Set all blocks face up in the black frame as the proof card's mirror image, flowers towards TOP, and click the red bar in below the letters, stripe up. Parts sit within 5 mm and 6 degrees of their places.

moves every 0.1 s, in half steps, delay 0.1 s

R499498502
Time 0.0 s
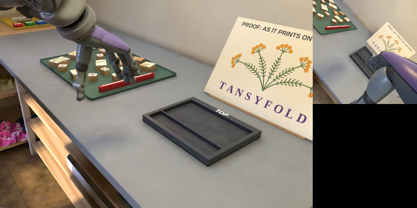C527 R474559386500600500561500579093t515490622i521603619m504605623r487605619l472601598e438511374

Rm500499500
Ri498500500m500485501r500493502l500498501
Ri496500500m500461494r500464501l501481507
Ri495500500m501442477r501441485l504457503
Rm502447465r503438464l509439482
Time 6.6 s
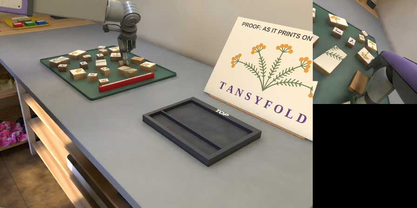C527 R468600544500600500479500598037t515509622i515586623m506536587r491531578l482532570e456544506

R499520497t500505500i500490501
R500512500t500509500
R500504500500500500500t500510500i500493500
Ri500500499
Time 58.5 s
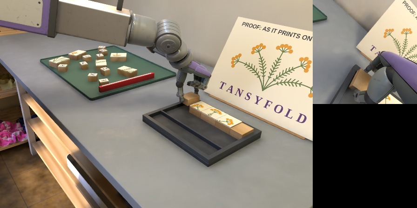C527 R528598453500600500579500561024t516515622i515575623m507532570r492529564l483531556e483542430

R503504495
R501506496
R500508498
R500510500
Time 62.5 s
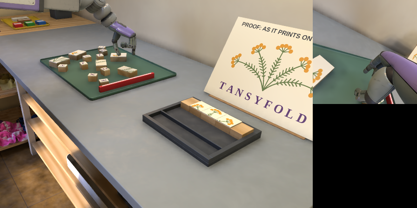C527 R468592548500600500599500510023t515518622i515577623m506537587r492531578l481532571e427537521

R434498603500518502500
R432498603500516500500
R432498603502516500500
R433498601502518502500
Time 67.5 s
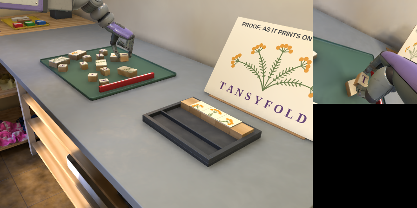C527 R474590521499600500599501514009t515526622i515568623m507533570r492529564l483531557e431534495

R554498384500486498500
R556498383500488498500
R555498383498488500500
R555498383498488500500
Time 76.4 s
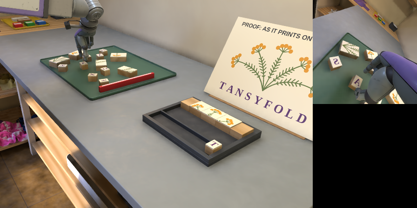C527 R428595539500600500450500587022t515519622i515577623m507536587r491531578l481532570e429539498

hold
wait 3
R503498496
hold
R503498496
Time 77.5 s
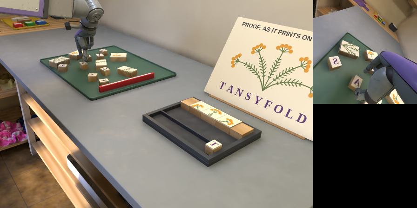C527 R428596539500600500450500587022t515519622i515577623m507536587r491531578l481532570e429540498

R501528496
R498524498t500502500i500499500
R500518498t500506500i500495500
R500512498t500509500i500492500
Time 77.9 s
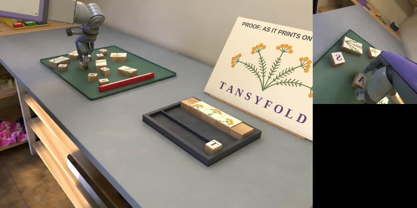C527 R428602539499600500450500586020t515521622i515576623m507536587r491531578l481532570e430545498

R500506498t500505500i500489500
Rt500505500i500495500
Rt500501499i500498500
Rt501507498i501495499m500500499r500500498l501500500
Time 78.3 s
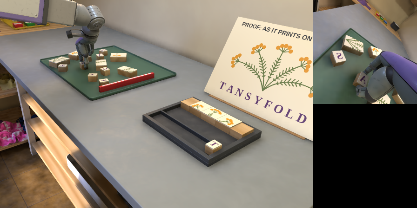C527 R428603539499600500450500586012t515526623i515569623m507536587r491531578l481532570e430545498

Rt501511496i501490498m500498496r501499496l501499496
Rt501513496i502488498l502499496
Ri502488498m500498496r500499496
R500494498t501511497m500498496r500499496l502500496
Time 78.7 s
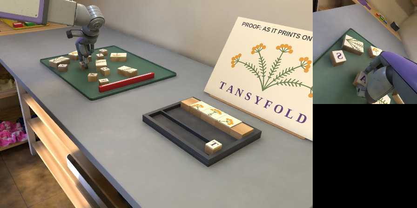C527 R428603539499600500450500586009t515527622i515569623m507534583r492530575l483531566e430545498

R500490498m500498496r500499496l501500496
R500482498m500499496r500499496
R501472496m500499496r500499496l501499496
R504464493500502500500m500499496r500499496l501500496
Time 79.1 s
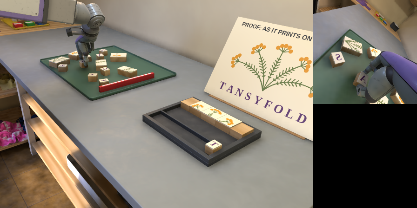C527 R428600539499600500450500586009t515527622i515569623m507533578r492529571l483531562e430543498

R509460486500504500500m500499496r500499496
R520464469500508500500m500499496r500499496l500500498
R534470452500514500500
R551474431500520500500m500500497r500500497l500500499
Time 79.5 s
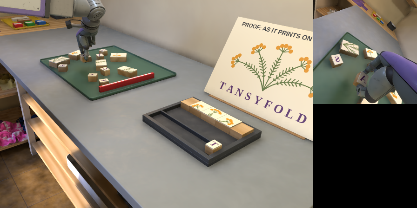C527 R432592533500600500455500589008t515527622i515569623m507532574r492528567l483531558e431537492

R565476413500524500500
R571484400500528500500
R574494397500530500500m500501498r500501498
R576500397498532500500
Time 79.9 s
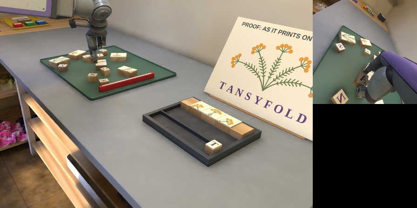C527 R446589514499600501473499596008t515527622i515569623m507532572r492528565l483531557e438534473

R578500396498532500500
R579500394498532500500
R576500395498530498500
R578502396498530498500
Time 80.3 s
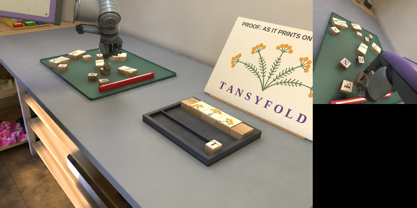C527 R462589492499600501495499600009t515527622i515569623m507533571r492529565l483531557e446534454

R578502396498532500500
R578500396498532500500
R576500395498530500500
R578500396498530500500
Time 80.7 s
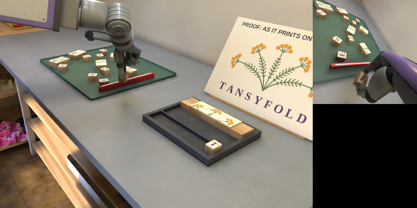C527 R479589471499600501518499598009t515527622i515569623m507533571r492529565l483531557e454534436

R578500396496532499500
R579500394496532499500
R578500396498532498500
R580500396498532498500
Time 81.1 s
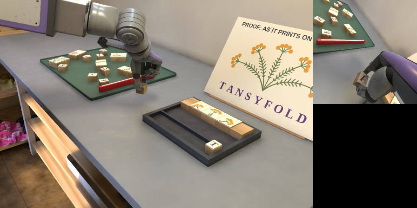C527 R495590449499600501539499592009t515527622i515569623m507533571r492529565l483531557e463534420

R578500397498532500500
R578500396498532500500
R578500396498530500500t502511497m500500499r499500498
R578500396498530498500
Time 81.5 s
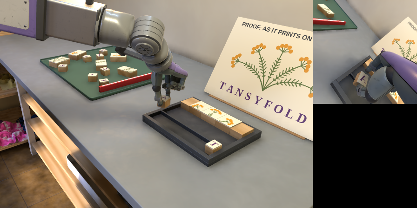C527 R511590427499600501559500581009t515527622i515569623m507533570r492529565l483531557e474535404

R576500399498530498500
R570500408498528500500
R561500419498526500500
R550506435498520500500
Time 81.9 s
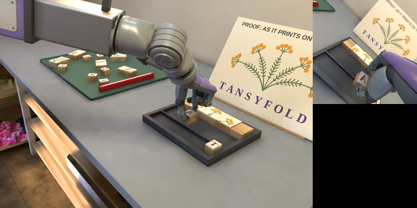C527 R525590408499600501574500567009t516527622i515569623m507533570r492529564l483531557e484535390

R534512454498514498500
R522516472498510498500
R511512484
R506508493
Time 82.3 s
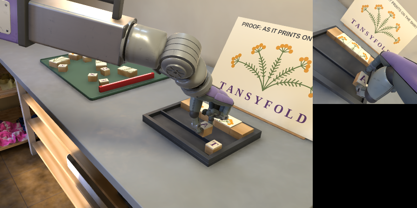C527 R531593401499600501579500562009t516527622i515569623m507533570r492529564l483531557e487538386

hold
hold
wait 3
R496498501
hold
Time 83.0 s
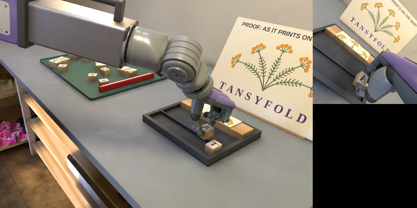C527 R531593401500600501579500562009t516527622i515569623m507533570r492529564l483531557e487538386

hold
hold
R498508498502500498500
R499518496505500497500
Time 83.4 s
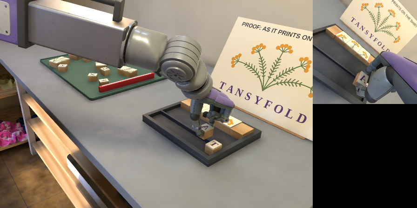C527 R531593401500600501579500562009t516527622i515569623m507533570r492529564l483531557e487539385

R498524498
R500526500
R500524502
R500518500
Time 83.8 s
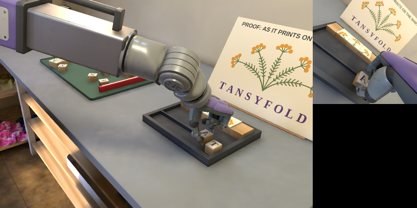C527 R531599400501600503579498562009t516527622i515569623m507533570r492529564l483531557e487544384

R504508499
R509502498t501508498i501491498
R506500499t500503500i500497500r500500499
R504500501t500499500i500501500r500500501
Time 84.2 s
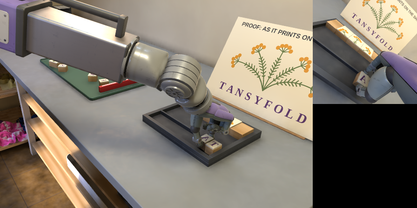C527 R532601400501600503579498562009t516526622i516568623m507533570r492529564l483531557e488545384

Rr499500500
Ri500502500r500500499
Rt500500499r500500499
Rt500498500i500504500
Rt499495500i500505500m500500504r500500503l500500503
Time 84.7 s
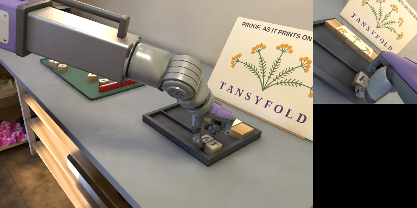C527 R532601400501600503579498562013t516524622i515571623m507533570r492528565l483531557e489545384

Rt499494500m500501507r500501506l500500505
Rt499496500i500503500m499502512l500499508
Rm500502507l500501508
Rr500501503l500501505
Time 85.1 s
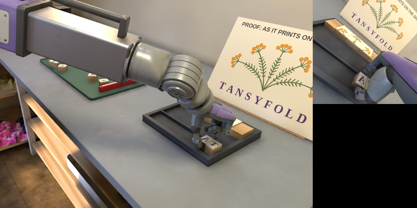C527 R533601400501600503579498562020t515520622i516575623m507534579r492529571l483530563e489545384

Rm500501503r499501503l500501503
Rr499501503l500501502
Rt499498501m499501503r499501503l500501502
Rt499497501m500501503r500501503l500501502
Rm500501503l500501502
Rr500500502l500501502
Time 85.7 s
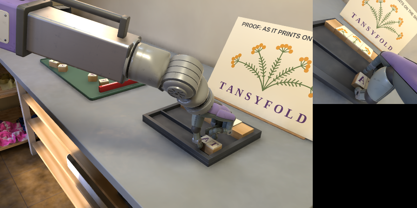C527 R533601400501600503579498562021t515520622i516576623m506536585r491531578l482532569e489545384

Rm500501502r500500501l500500503
Rt499496500
Rm500500501l500500501
Rl500500501
hold
Rt499496500
Rt499495500
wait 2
Rt499495501
R498496500
R498488500
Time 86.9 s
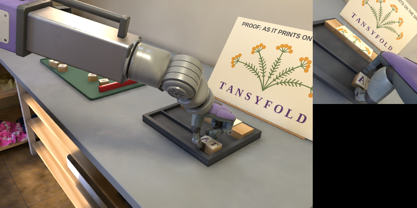C527 R533601400501600503579498562022t515519622i516576623m506536587r491531578l482532571e489545384

R496480501500498500500
R492472509500496500500t499498500
R484468519500488500500t500502500
R470468539500476500500t501504500
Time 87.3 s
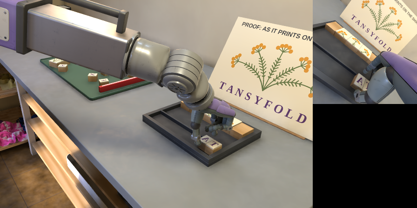C527 R532597401501600503577498563026t514515622i516576623m506536587r491531578l482532571e488541385

R454474556500464500500
R441486572500454500500
R430494584500446500500
R424498593500440502500
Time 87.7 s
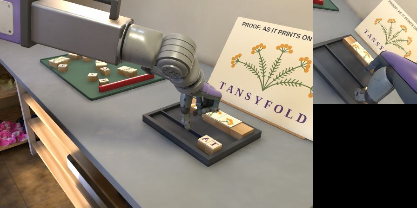C527 R522593413501600502557498582022t515519622i516576623m506536587r491531578l481532571e483538393

R419500596500436502500
R420500594502436502500
R422498594502438502500
R419498596500436502500
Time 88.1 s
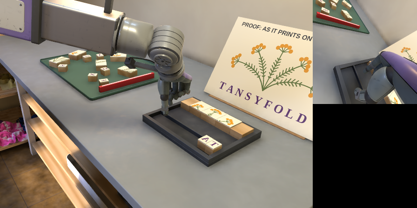C527 R505592433500600502516498599022t515519622i516576623m506536587r491531578l481532571e480538408

R419500596500436502500
R419500598502436502500
R421498596502438502500
R422498594502438500500
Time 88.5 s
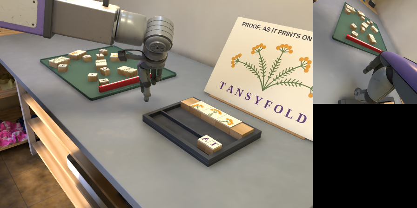C527 R489592453499600501472499596022t515519622i516576623m506536587r491531578l481532571e476537427

R419500596502436500500
R419500596500436500500
R419500596500436502500
R419498598500438502500
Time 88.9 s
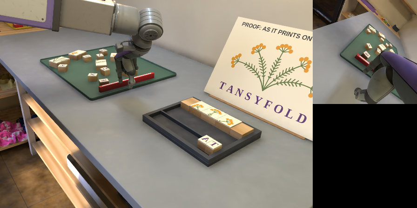C527 R473592472500600500432500574022t515519622i516576623m506536587r491531578l481532571e470537451

R419498596502438502500
R422498594502438500500
R424500593502438500500
R430500584502446500500
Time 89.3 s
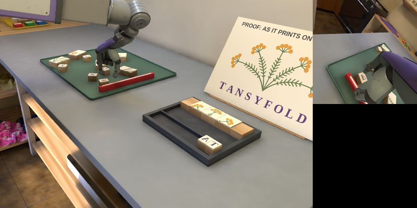C527 R456592492500600499407500537022t515519622i516576623m506536587r491531578l481532571e461537477

R441502570502454500500
R455510552502466502500
R468518536500476502500
R481518523500484500500
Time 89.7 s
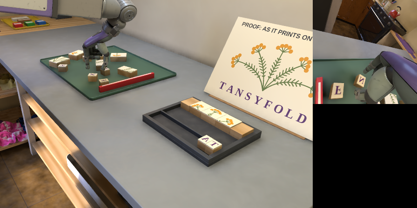C527 R445594506500600500400500508022t515519622i516576623m506536587r491531578l481532571e454539493

R489512512502490500500
hold
hold
hold
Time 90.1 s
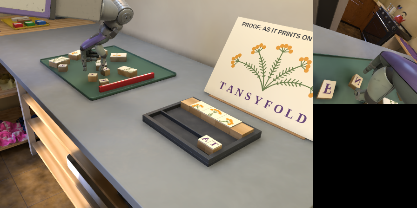C527 R443596508500600500400500502022t515519622i516576623m506536587r491531578l481532571e452541495

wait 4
R501500496
hold
R500498498
hold
